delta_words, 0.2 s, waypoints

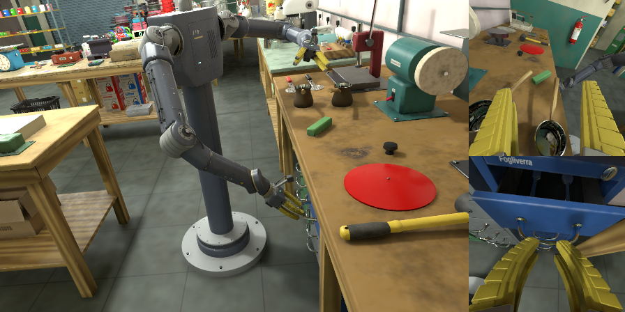R 164 845 1059, 71 70 -1, -1 0 -100, 29. L 307 354 1467, -12 30 -95, -95 -32 2, 110. Camera 885, -6 46 88, 99 12 0

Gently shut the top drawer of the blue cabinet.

R right 30 tipaway 0 close 1 L right 0
